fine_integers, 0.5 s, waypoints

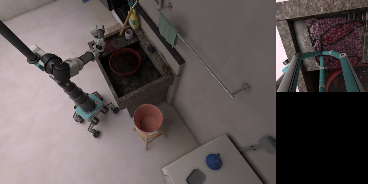R 567 141 786, 0 0 -100, 45 -89 0, 8, tips 0 -10 200, 7 4 200, -11 7 200. Base. Camera -89 -1029 2230, 29 32 -90, 60 -79 -9
56697,14099,78634,-30540,-7261,-34,789,0,-1005,19981,710,393,20040,-1097,673,19994,0,0,0

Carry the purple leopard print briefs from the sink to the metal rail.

56615,14001,78240,-30557,-7271,1,7281,0,3361,17758,-4375,-2477,16483,4045,-2342,16648,-5,1,1
